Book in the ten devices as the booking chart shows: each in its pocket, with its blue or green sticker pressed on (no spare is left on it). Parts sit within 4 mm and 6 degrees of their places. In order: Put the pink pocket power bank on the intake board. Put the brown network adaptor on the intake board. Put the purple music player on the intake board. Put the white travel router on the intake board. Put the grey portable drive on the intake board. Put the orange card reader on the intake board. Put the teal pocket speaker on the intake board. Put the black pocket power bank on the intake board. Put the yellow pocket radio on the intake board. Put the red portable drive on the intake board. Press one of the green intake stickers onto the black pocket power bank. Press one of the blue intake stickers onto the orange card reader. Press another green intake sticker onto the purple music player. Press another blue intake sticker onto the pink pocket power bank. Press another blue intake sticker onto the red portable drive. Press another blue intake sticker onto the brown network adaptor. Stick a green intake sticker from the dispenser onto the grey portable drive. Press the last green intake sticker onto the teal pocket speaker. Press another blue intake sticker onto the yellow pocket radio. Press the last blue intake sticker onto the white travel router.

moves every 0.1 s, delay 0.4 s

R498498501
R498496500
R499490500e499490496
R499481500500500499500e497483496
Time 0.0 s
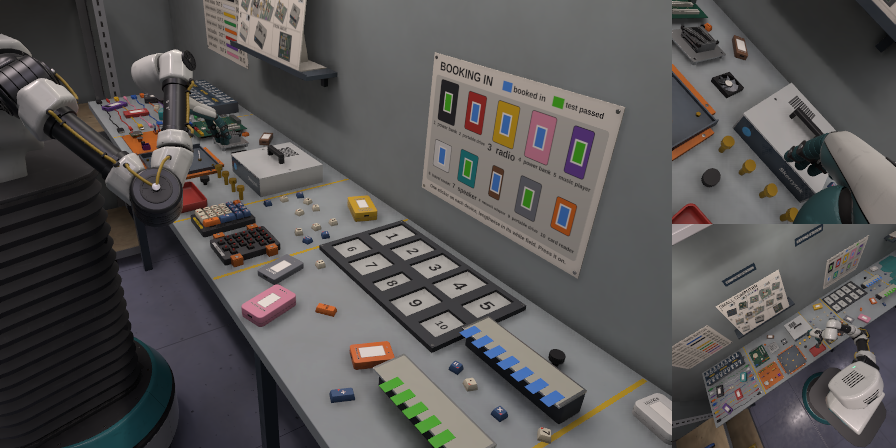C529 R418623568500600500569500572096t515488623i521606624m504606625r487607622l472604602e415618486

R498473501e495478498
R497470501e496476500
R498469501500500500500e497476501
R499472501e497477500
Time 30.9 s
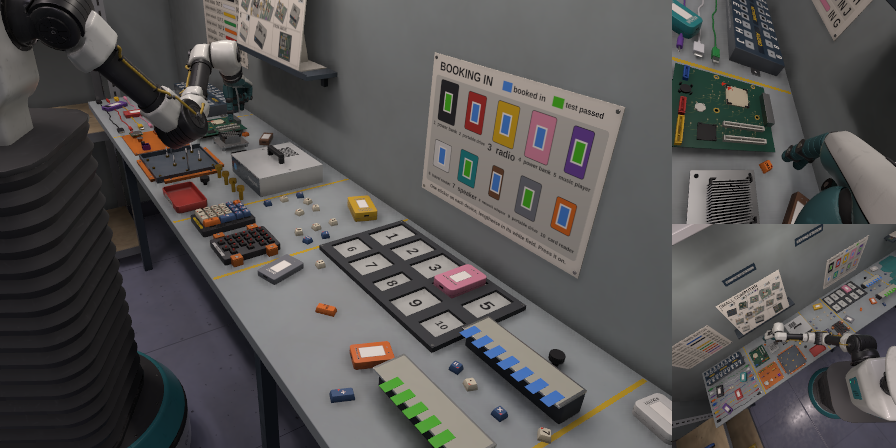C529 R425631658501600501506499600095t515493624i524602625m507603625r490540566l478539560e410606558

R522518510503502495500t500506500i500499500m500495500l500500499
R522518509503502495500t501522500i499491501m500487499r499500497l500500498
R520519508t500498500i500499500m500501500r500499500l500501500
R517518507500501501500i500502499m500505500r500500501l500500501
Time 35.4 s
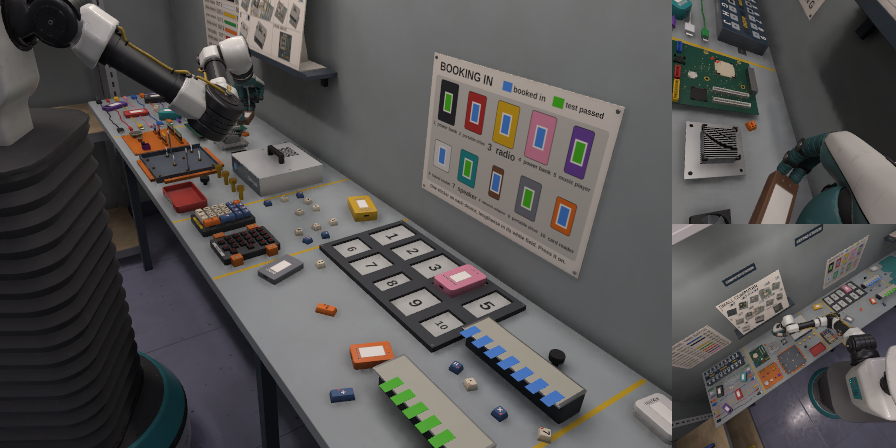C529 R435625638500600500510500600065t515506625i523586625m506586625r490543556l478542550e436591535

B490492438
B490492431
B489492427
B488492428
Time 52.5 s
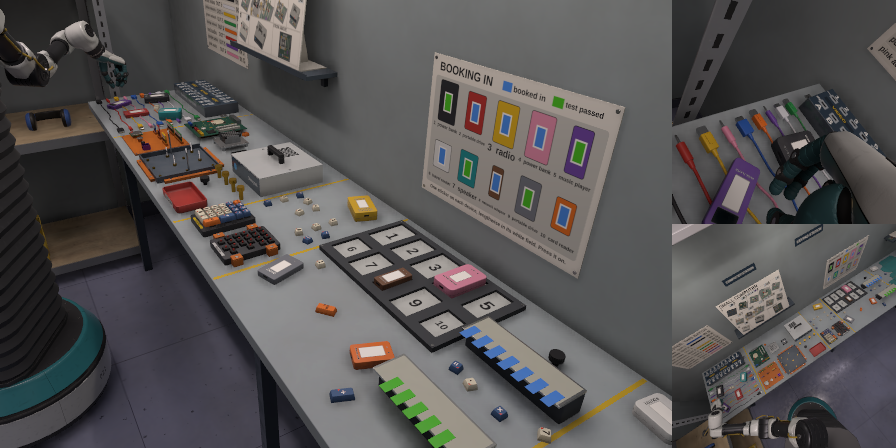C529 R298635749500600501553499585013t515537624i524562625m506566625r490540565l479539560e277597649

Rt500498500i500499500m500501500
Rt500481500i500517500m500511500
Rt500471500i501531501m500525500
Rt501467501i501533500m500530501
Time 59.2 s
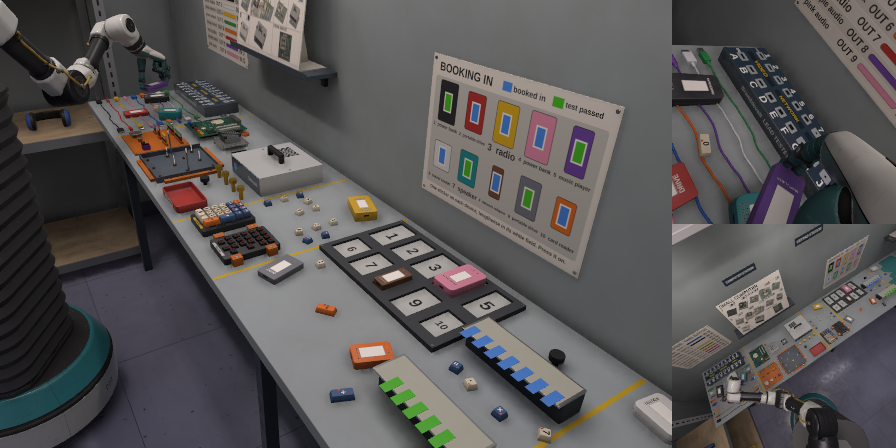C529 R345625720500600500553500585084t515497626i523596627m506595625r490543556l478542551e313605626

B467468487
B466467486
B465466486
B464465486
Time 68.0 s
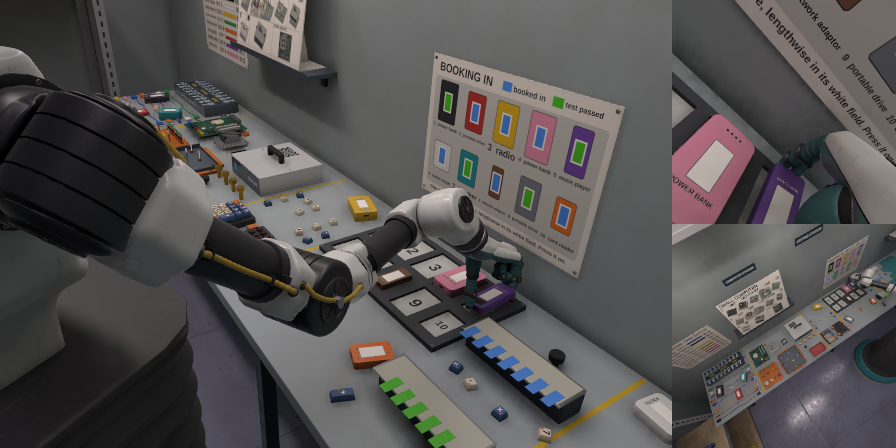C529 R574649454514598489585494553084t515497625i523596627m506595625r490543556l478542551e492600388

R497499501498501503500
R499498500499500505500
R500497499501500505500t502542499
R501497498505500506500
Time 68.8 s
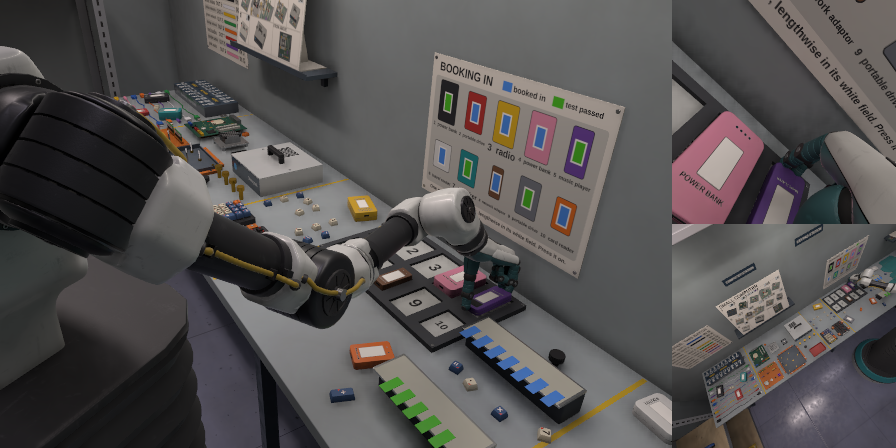C529 R573651455508599488585499552084t515497625i523596627m506595625r490543556l478542551e493598389

hold
hold
hold
hold
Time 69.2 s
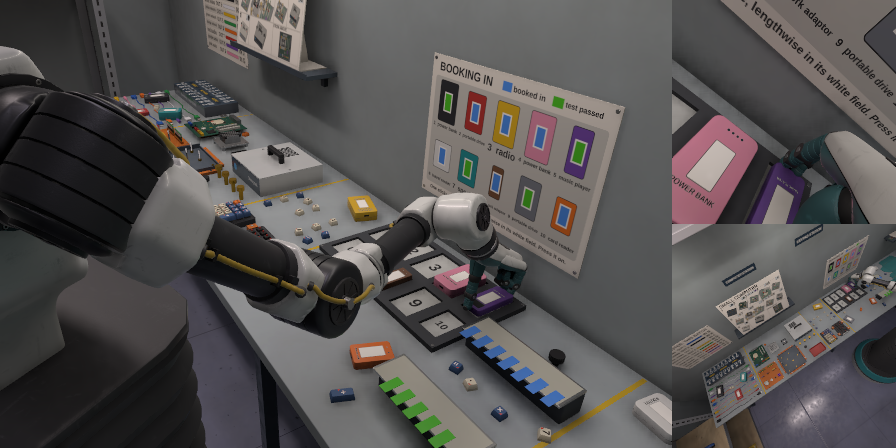C529 R574651454501600498585500552084t516496625i523596627m506595625r490543556l478542551e495599386

R499499499
R499499498t500542499m500474498
hold
hold
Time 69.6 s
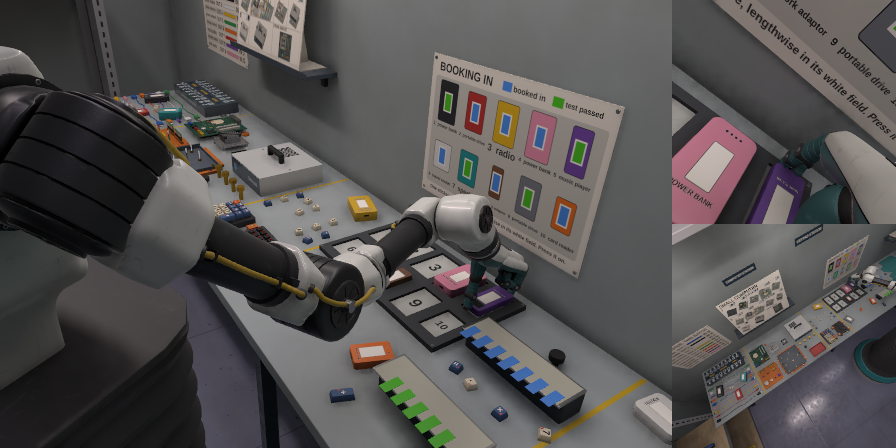C529 R574651454500600499585500552084t516496625i523596627m506595625r490543556l478542551e495600385

hold
R498499500
R498499501
R497499501
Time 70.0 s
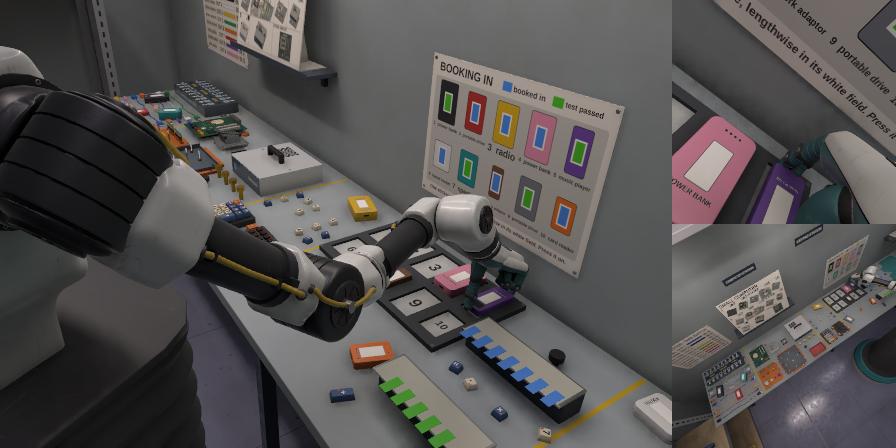C529 R574651454500600499585500552084t516496625i523596627m506595626r490543556l478542551e496600385

R497500501
hold
R498501500
hold
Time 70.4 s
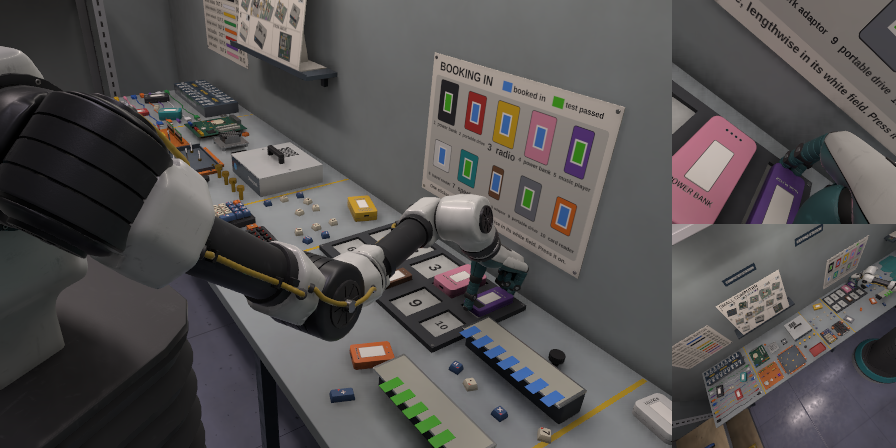C529 R574651454500600499585500552084t515496625i523595627m506595626r490543556l478542551e496600385

hold
hold
R499500500501500501500
R498500500502500501500
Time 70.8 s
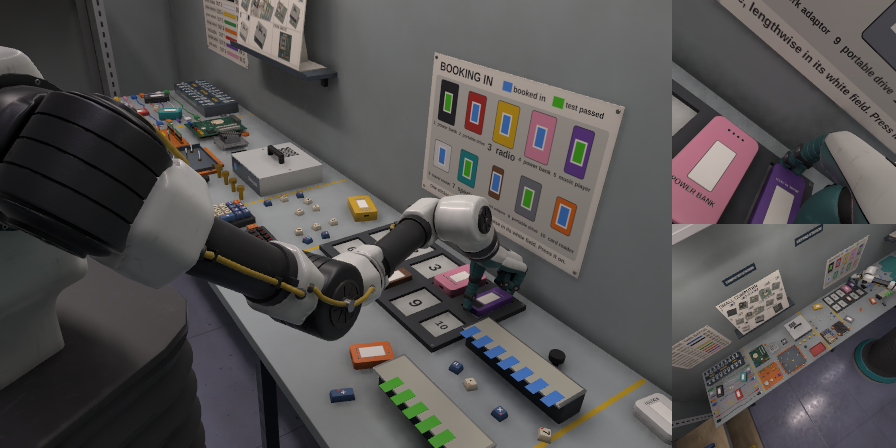C529 R573651454500600499585500552084t515496625i523595627m506595626r490543556l478542551e495600385

R498499500503500502500
R498500500503500502500
hold
hold
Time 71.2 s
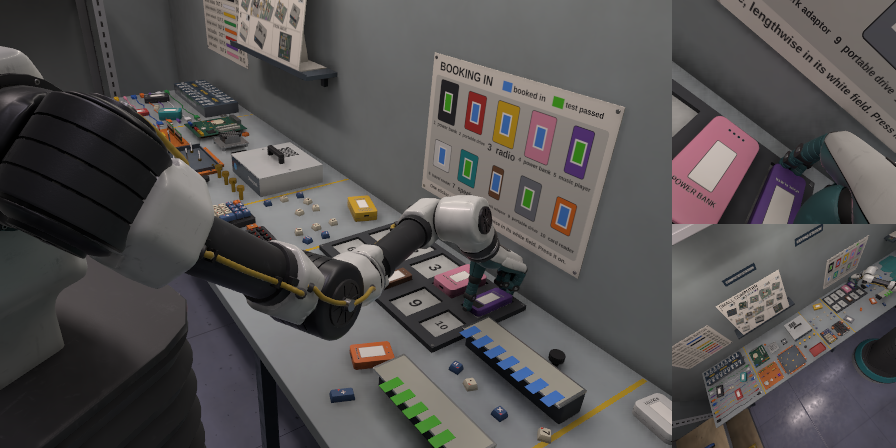C529 R573651454500600500585500552084t515496625i523595627m506595626r490543556l478542551e495600385

Rt501532502i500487502m499480499
Rt500510502i500495501m500493500
Rt500499500i500501500m500501500
Rt500498499i500503499m500504500
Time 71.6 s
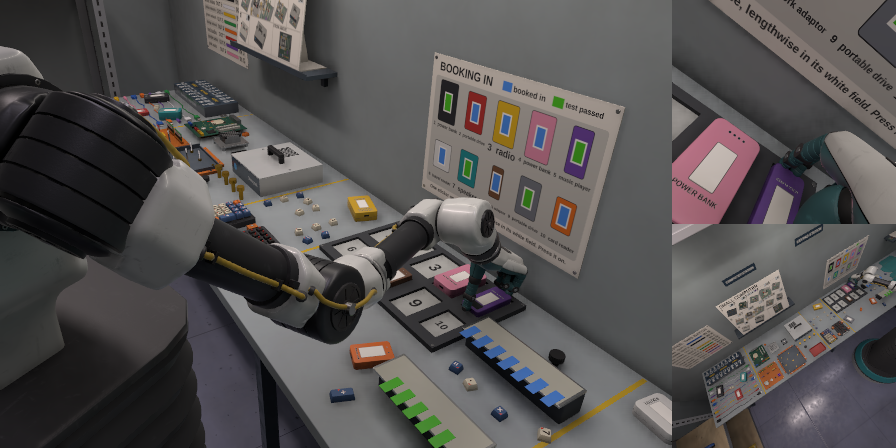C529 R573651455498600503585500552084t515496625i523595627m506595626r490543556l478542551e496600384

Rt500498499m500505500
hold
Rm500504500
Rt500499500
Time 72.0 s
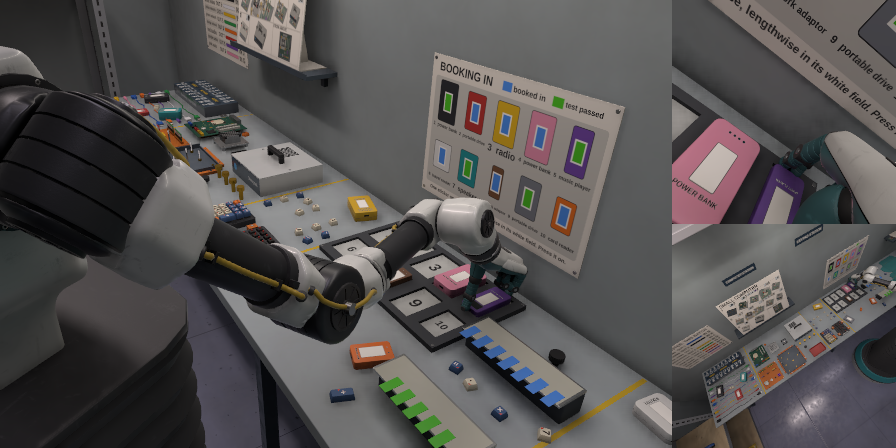C529 R573651455498600503585500552087t515493625i523596627m506595626r490543556l478542551e496600384

Rm500503500
Rm500503500
hold
Rm501503501
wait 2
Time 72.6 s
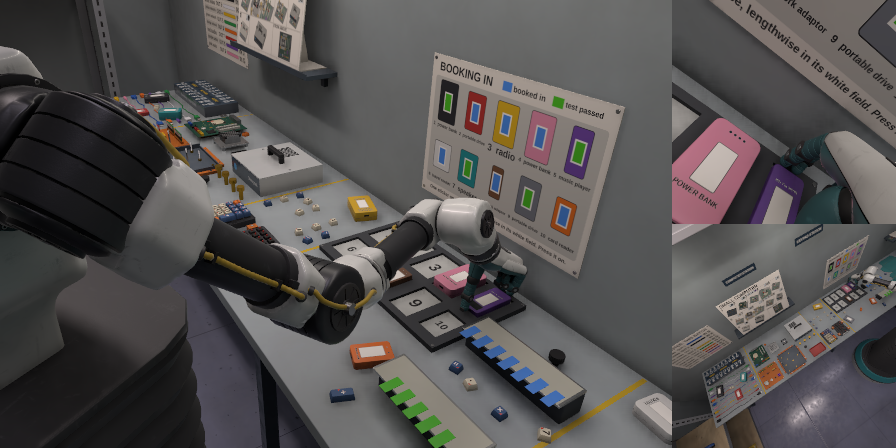C529 R573651455498600503585500552092t515491624i523598626m506599626r490543556l478542551e496600384

R499499500
Rm500501500
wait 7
Rm500500499
hold
hold
Rm499500500
hold
hold
Rm500499501
hold
hold
hold
hold
hold
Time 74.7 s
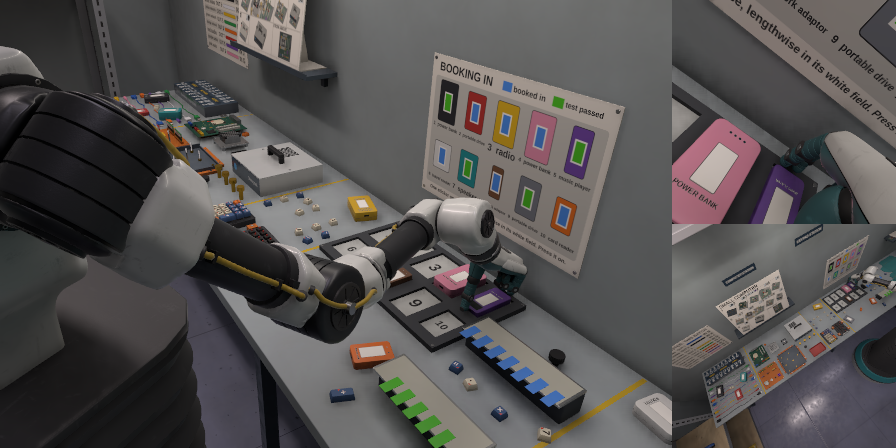C529 R573651455498600503585500552093t515492624i523598626m506601626r490543556l478542551e496600384

hold
Rm500499500
hold
hold
Rm500498501
hold
hold
hold
hold
Rm500498500
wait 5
R498497499
R498489499
R499479500499500499500
R500468501t500499500i500503500m500506500r500499502l500499501
R499464500499500499500t500498499i500505499m500507499r500498506l500499503
R498467500499500499500t501497499i500505498r500498504l500499503
R498473500499500499500i500504499r500497504l501498506
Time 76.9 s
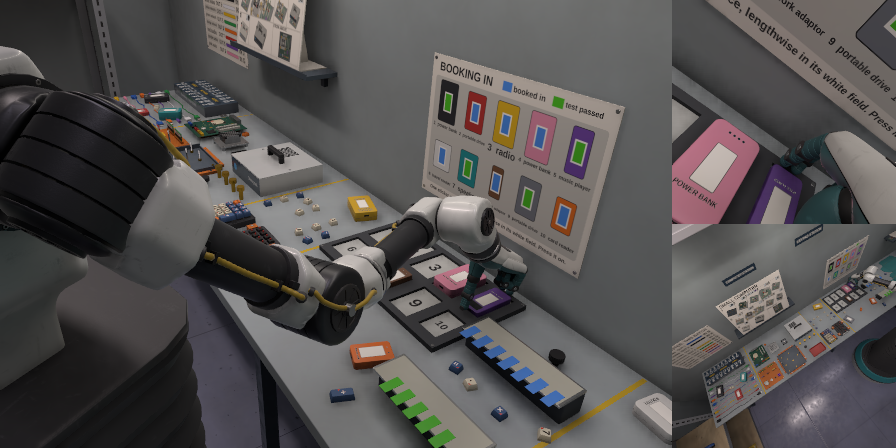C529 R573650455498600502585501552092t515492624i523598626m506599627r490543556l478542551e496600384

R498484500m500501499r500498504l500499503
R499492500i500502500l500500503
Rl500500502
Rr500500502
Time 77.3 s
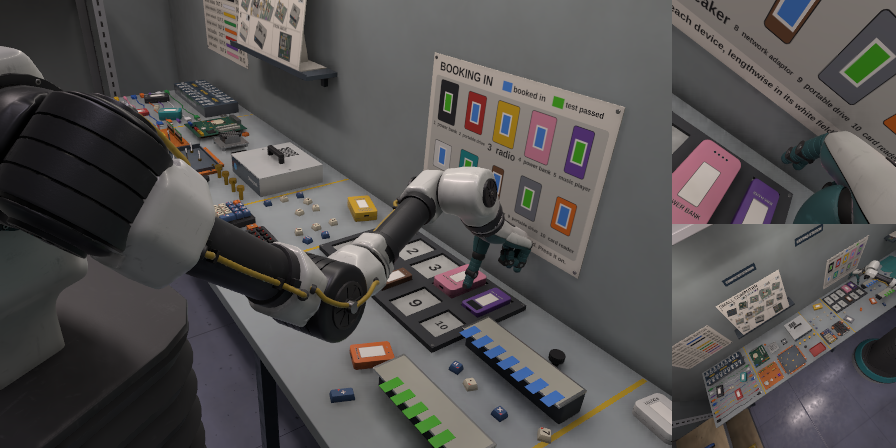C529 R573637455500600501585500552096t515489623i523603625m506605626r490541560l478540554e496600385

Rt500499500
Rr500501501l501500501
Rr500501501
hold
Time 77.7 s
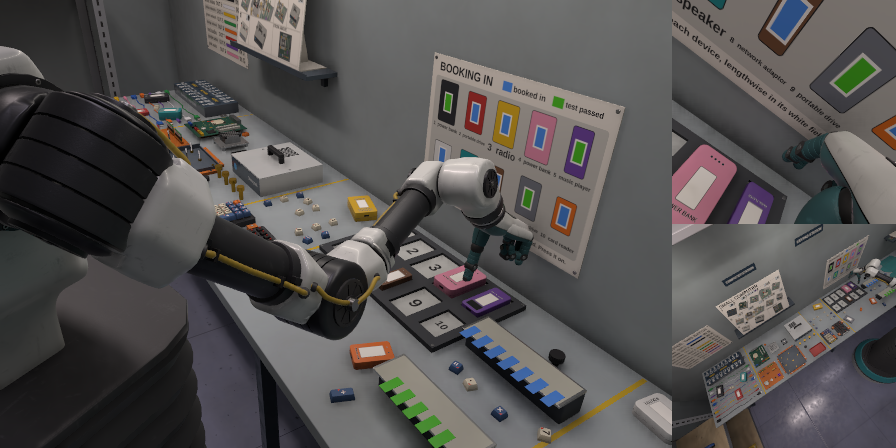C529 R573635455500600501585500552096t515488623i523604625m506606625r490539564l478539559e496599385

R502498493t500512501i500489500m500488500
R508498481
R515498467t499514501i501490500m500488500
R519498457t499512500i501491499m500489500
R521498452499499500500t500512501i500495501m500493500r500500499l500500499
R522498450t500504500i500497500r499500500l500499500
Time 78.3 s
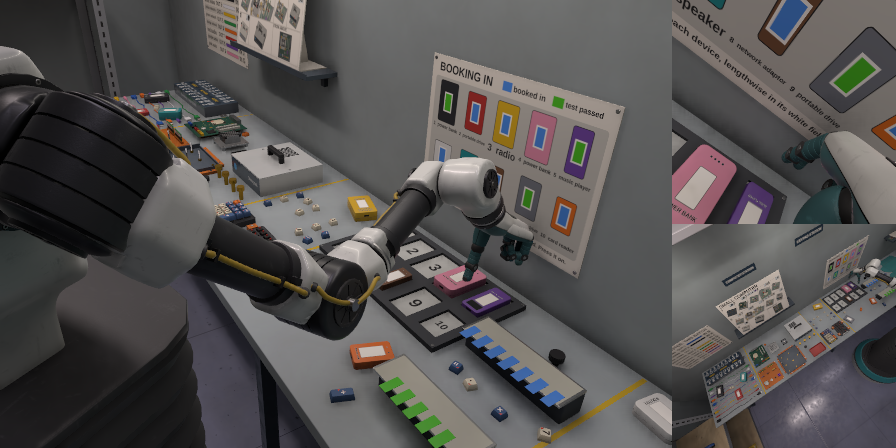C529 R573635454500600501585500552096t516490624i523601626m506603625r490540566l479539559e497599385

R520497455t501510500i499494500m500495500r500500499l500500499
R516497463t501523497i499487499m500488498r500500498l500500498
R510497475t500503500i500499500m500497500r500500501l500500501
R504498487t500491500i501504500m500503501l500500501
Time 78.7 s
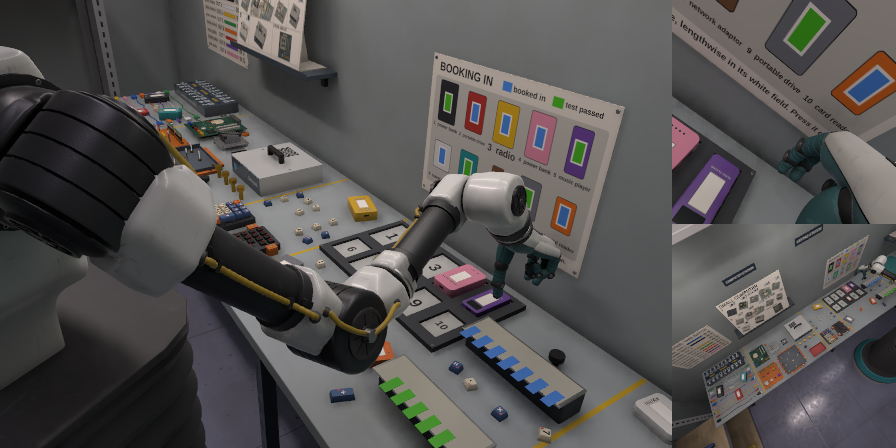C529 R581635439500600500585500553065t515507625i524587625m506588625r490540566l479539559e503603372

Rm500506501
hold
R499498500i500501500
hold
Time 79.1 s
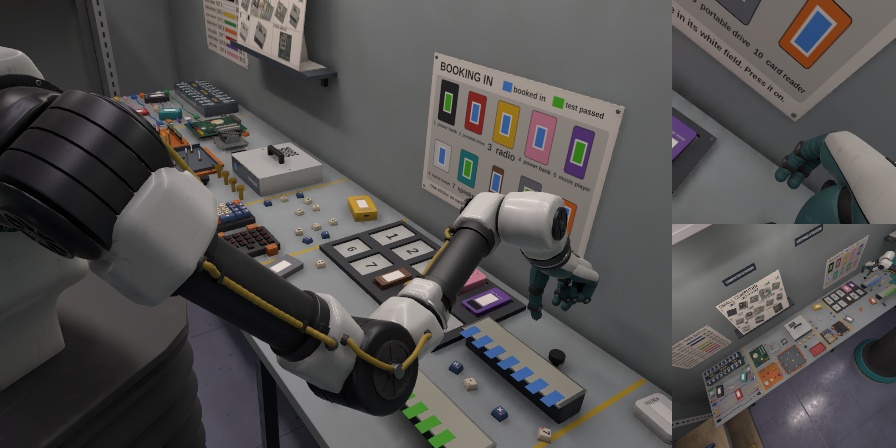C529 R588635424500600500585500553040t516524624i523578625m506579624r490540564l479539558e509603359

hold
B500497497
B498489488
B496478476
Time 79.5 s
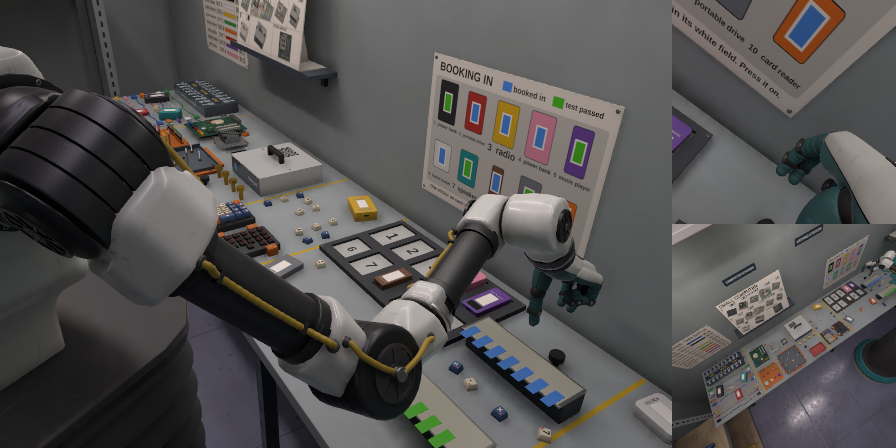C529 R589635423500600500585500553061t515509624i524585625m506585625r490540566l478539559e509602358

B494469466
B494466462
B494468464
B495474472
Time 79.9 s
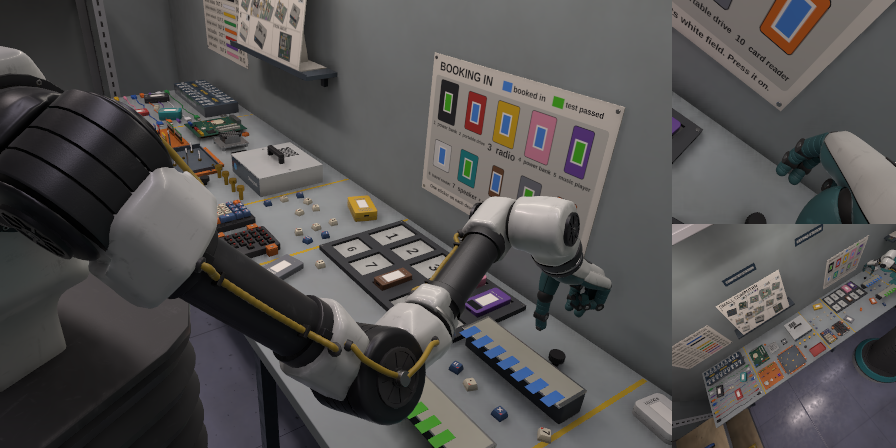C529 R592634418500600499586500551062t515509624i524585626m506585625r490540566l478539559e511602355

B497484483
hold
hold
hold
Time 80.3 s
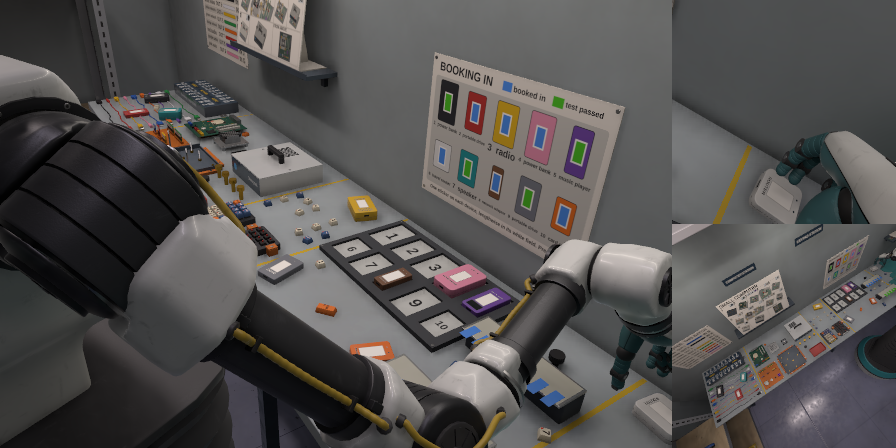C529 R609635387499600500591501541062t515509624i524585626m506585625r490540566l478539559e520602335

hold
hold
hold
hold
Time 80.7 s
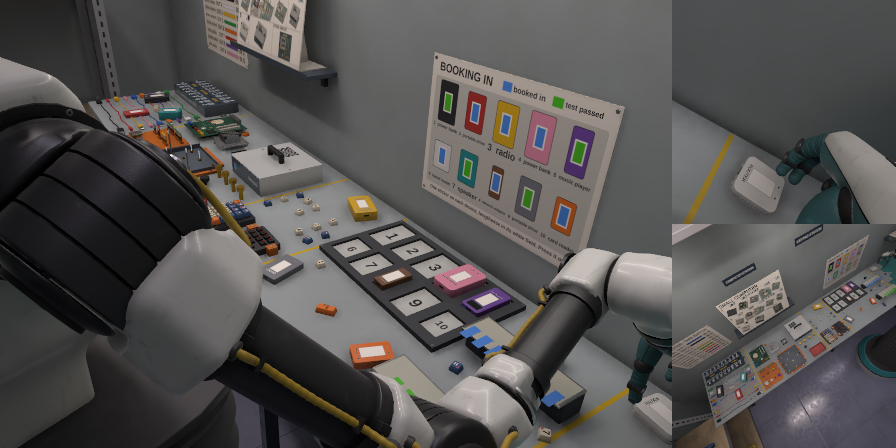C529 R610634383500600500592500540062t515509624i524585625m506585625r490540566l478539559e522603330

hold
hold
hold
hold
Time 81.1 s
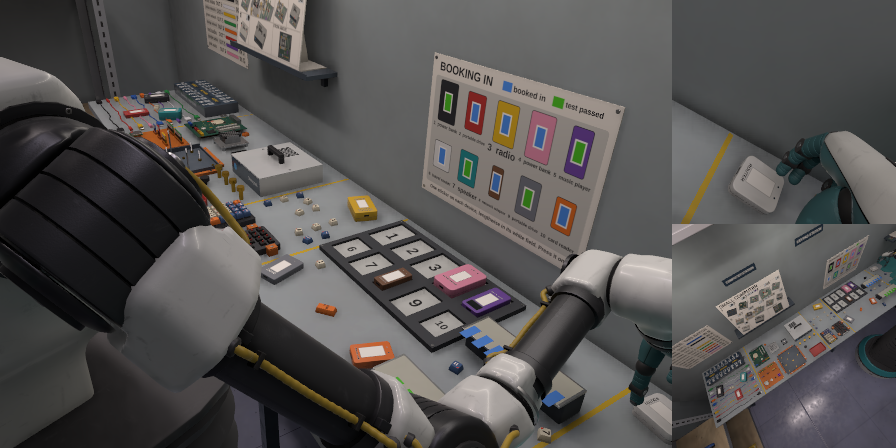C529 R611635382500600500592500540062t515509624i524585626m506585625r490540566l478539559e522602330

Rt500499500i500501500
Rt500495501i498506501m499489496
Rt499488500i495513500m499470482
Rt500483499i494517499m499463465
Rt500485498i494514498m500473459
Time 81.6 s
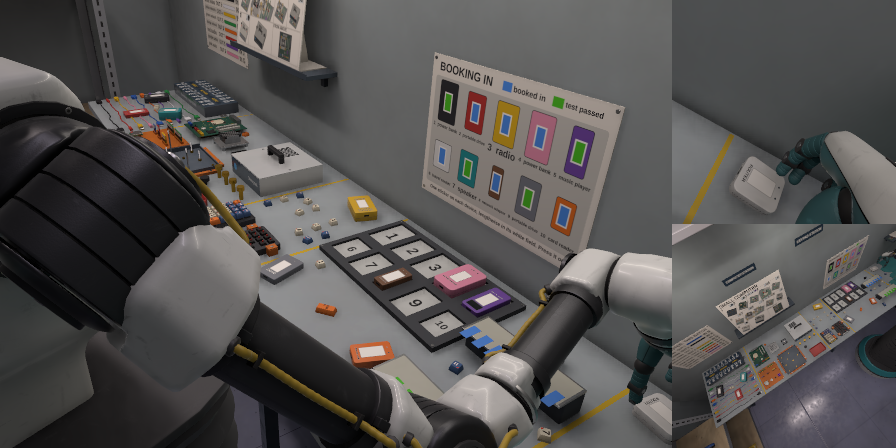C529 R611635383500600500592500540062t515509624i524585626m506585625r490540566l478539559e522602330

Ri497508498m501488472
Rt500496499i497502499m501496485
Rm501498493
Ri499500500m500500496
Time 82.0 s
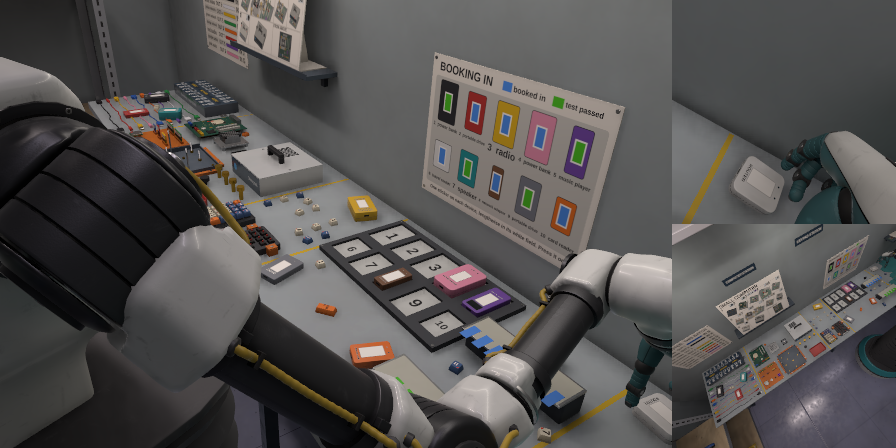C529 R611635383500600500592500540065t515497625i520598626m505556607r490540566l478539559e522602330

R504499503t500510502i500490502
R516500509t500512502i500489502
R524505513t500513501i500487501
R524515513t500510500i500489500
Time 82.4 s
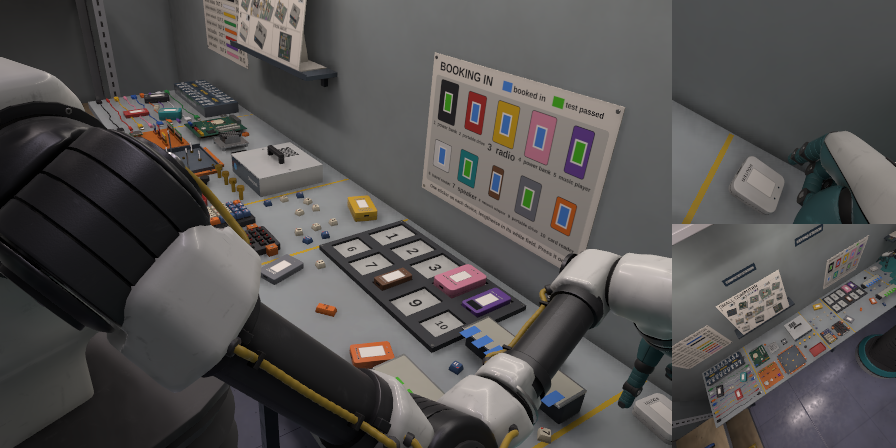C529 R611635383500600500592500540072t515488623i515606624m506543576r490540566l478539559e522602330

R517525510t500509499
R508531505t500508500i500492500m500500499r500500499
R501531501t500501500i500498500r500501500
R498525499t500510500i500490500r500500499
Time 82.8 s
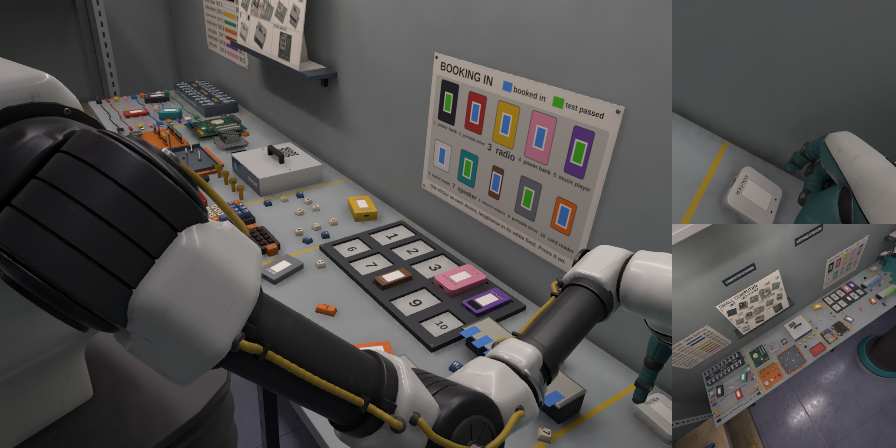C529 R616636385500600500592500540054t515499625i515594626m506544575r490540566l478539559e525599337

R498515499t500499500i500501500r500500501
R498506500t500499500
Ri500506500
Ri500502500
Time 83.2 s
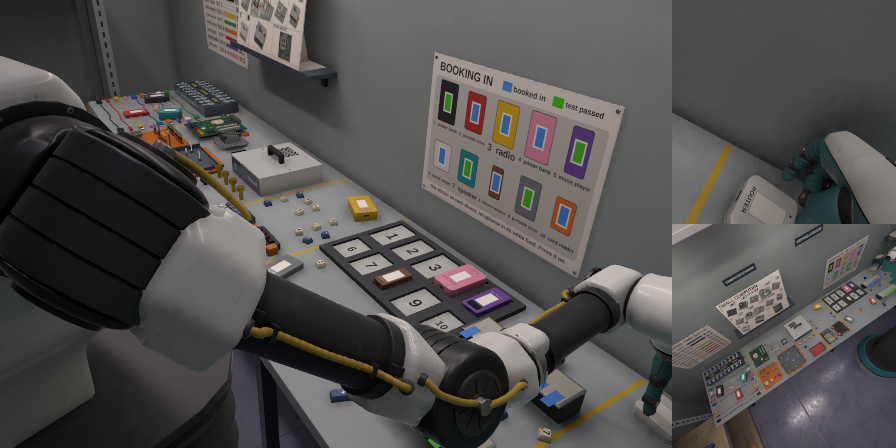C529 R621648388499600500592501540040t515509625i515584626m506544574r490540566l478539559e526595344

hold
Rr500500499
hold
hold
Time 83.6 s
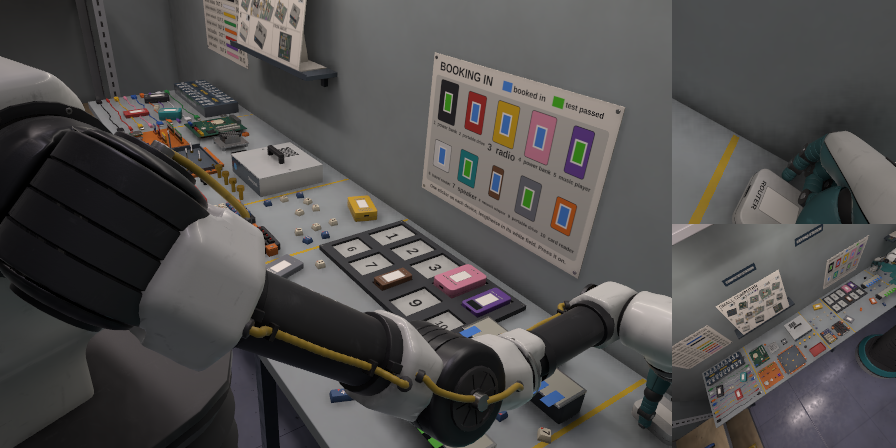C529 R621652388500600500592500540041t515509625i515585626m506544574r490540567l478539559e526594345

R498497500
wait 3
Rt500503500i500497500
hold
Rt500503500i500497500
Rt500503500i500496500
Rt500503500i500496500
Rt500503500i500495500
Rt500505499i500494499
Rt501523496i502477495m500500498r500500498l501500498
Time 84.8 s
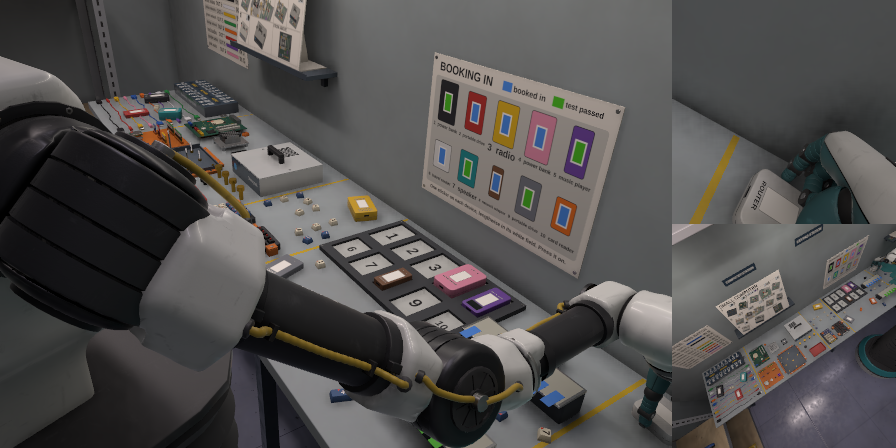C529 R621652388500600500592500540037t515511625i515582626m506544574r490540566l478539559e526595345

Rt503539489i504463488m500500497r500500497
Rt504545486i506458485m500500497r500500497l501500497
R497493499501500498500t504547484i507456483m500500497r500500497
R495484498503500495500m500500497r500500497l501500498
R493475496m500500497r500500497l500500498
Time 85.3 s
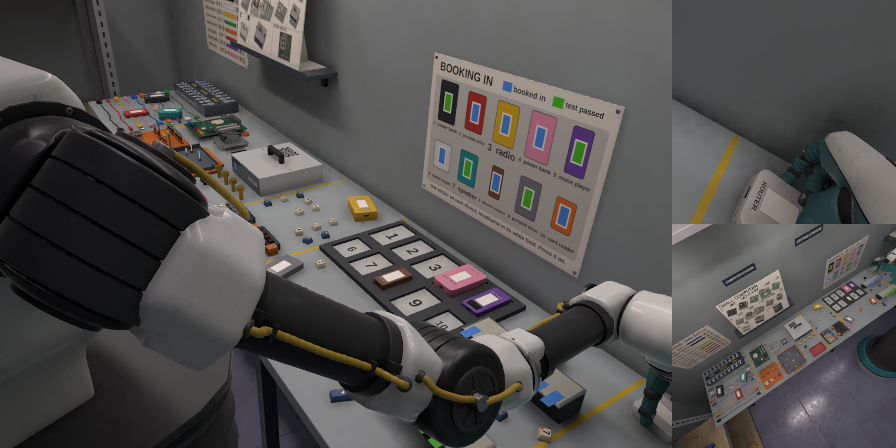C529 R621652388500600500592500540033t515513624i515578625m506544573r490540565l479539558e526595345

R491468495501500499500t504545484m500500497r500500497l500500498
R489466497499499502500
R485467501498495504500i505454482m500500497r500501497l500501498
R480473511498488503500
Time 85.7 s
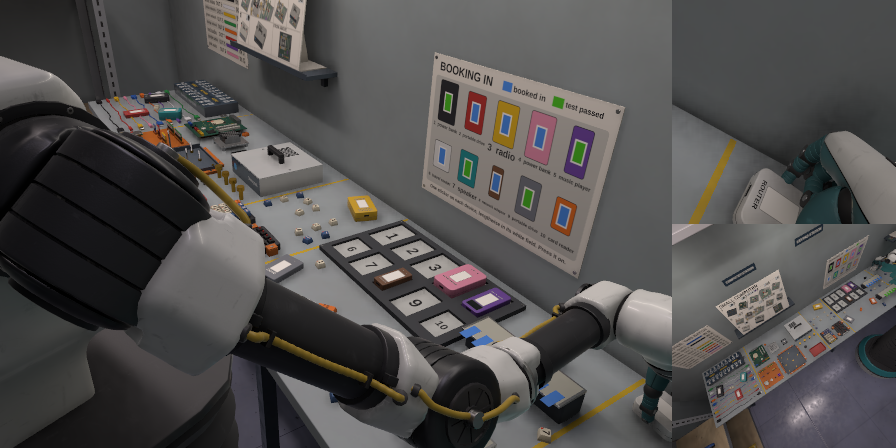C529 R620649388504600502592496540031t515515624i516579625m506544569r490540561l479539556e525597342

R473484523498478502500t504544485m500500497l500501498
R466494532499470501500
R464498537500467500500t505544485m500501498r500501499l500501499
R464498537501467500500
